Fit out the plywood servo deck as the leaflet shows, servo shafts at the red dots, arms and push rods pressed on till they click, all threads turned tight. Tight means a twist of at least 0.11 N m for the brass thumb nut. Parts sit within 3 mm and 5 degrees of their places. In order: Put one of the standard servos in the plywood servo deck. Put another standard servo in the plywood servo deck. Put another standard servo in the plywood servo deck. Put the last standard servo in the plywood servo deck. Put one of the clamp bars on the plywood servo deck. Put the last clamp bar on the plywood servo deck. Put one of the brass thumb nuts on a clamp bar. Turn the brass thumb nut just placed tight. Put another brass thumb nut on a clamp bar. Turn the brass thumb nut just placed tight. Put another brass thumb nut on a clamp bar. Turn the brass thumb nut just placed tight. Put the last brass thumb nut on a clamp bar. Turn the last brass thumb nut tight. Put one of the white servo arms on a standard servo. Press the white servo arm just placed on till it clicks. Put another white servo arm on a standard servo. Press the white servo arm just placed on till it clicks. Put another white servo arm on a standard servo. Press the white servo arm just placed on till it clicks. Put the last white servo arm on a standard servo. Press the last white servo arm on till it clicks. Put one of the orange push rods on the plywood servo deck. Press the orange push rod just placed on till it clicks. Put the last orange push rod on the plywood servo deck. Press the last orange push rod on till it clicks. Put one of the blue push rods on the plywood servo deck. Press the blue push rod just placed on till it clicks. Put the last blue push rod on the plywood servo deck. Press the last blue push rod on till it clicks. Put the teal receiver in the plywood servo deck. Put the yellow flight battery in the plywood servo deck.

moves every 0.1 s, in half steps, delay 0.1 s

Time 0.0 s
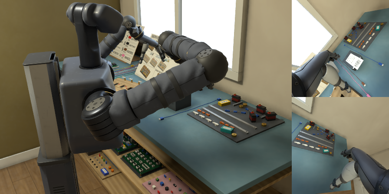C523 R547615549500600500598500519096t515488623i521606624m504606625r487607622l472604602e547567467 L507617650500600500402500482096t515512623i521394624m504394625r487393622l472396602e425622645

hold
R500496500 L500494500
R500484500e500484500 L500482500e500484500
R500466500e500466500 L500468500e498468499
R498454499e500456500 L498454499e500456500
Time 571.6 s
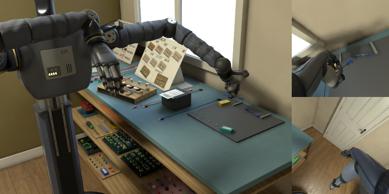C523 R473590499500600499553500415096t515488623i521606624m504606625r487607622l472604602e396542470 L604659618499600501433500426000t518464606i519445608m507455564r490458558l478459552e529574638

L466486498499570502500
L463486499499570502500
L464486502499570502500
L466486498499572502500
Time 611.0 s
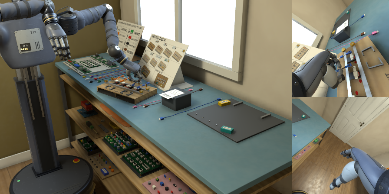C523 R409590602500600499552500415096t515488623i521606624m504606625r487607622l472604602e332542574 L484664700518598510412512545000t518464607i519446607m506455564r490458558l478459552e439571770

L500500500502502492500
L500498500t500495496i500503500
L500498500500500500500
L500500500
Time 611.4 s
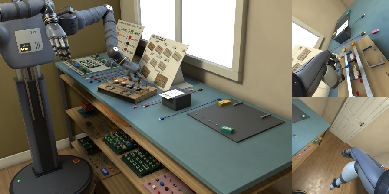C523 R409590602500600499552500415096t515488623i521606624m504606625r487607622l472604602e332542574 L484664700522597511413515547000t517464607i519445608m506455564r490458558l478459552e439572770

hold
Lt501496498i501505497
hold
hold
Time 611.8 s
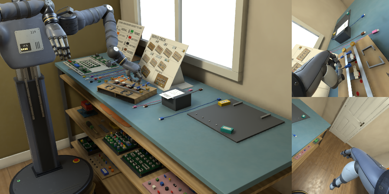C523 R409590602500600499552500415096t515488623i521606624m504606625r487607622l472604602e332542574 L484664700522597511413514546000t517463606i518445609m506455564r490458558l478459552e439572770

L499498502497502501500
L499498502495504501500
L500498504490508501500
L498496503486510501500
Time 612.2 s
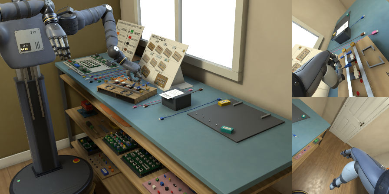C523 R409590602500600499552500415096t515488623i521606624m504606625r487607622l472604602e332542574 L484664700522597509413515548000t518463606i518445609m506455564r490458558l478459552e438571770

L498494503483512501500
L500494504480512502500
L500496504480512502500t500497499i501505496
L499496502481512500500
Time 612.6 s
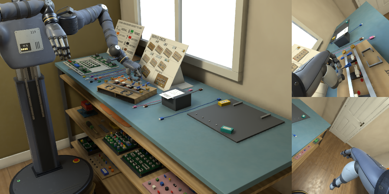C523 R409590602500600499552500415096t515488623i521606624m504606625r487607622l472604602e332542574 L484663701521598494418521553000t518463606i518445609m506455564r490458558l478459552e430571775

L499496502483512501500
L496498500486510501500
L490500497490506501500
L490500494494504499500
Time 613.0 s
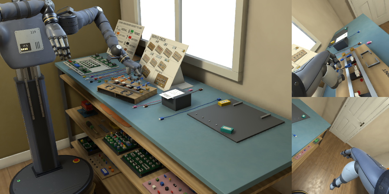C523 R409590602500600499552500415096t515488623i521606624m504606625r487607622l472604602e332542574 L483663700519596481422527557000t517464607i519446608m506455564r490458558l478459552e422575778

L492498493
L494498494
L495500497
hold
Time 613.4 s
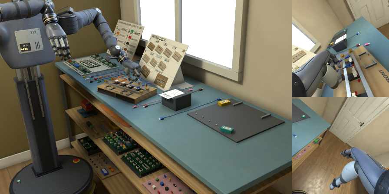C523 R409590602500600499552500415096t515488623i521606624m504606625r487607622l472604602e332542574 L481662699519596479423528557000t517464607i519446608m506455564r490458558l478459552e420577779

hold
L500500500
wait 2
L500500500502500504500
L501500498505498508500
L501500498508498510500
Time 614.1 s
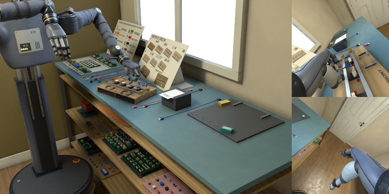C523 R409590603500600499552500415096t515488623i521606624m504606625r487607622l472604602e332542574 L481663699518596480423527557000t517464607i519446608m506455564r490458558l478459552e421576779

L502500497512500512500
L504500498512500514500
L502500497514498516500
L501500498514498516500
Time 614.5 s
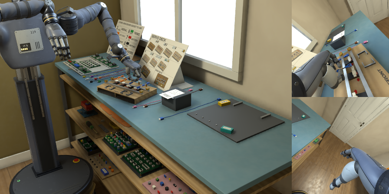C523 R409590602500600499552500415096t515488623i521606624m504606625r487607622l472604602e332542574 L481663699510599487420516558000t517464607i519446608m506455564r490458558l478459552e431567774

L501502498514500516500
L503502499514500516500
L502502497512498514500
L502500497510498511500
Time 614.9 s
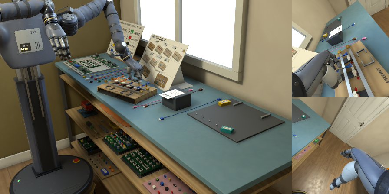C523 R409590602500600499552500415096t515488623i521606624m504606625r487607622l472604602e332542574 L481663699498600497419500559000t517464607i519446608m506455564r490458558l478459552e442557765

L501500498508500507500
hold
hold
hold
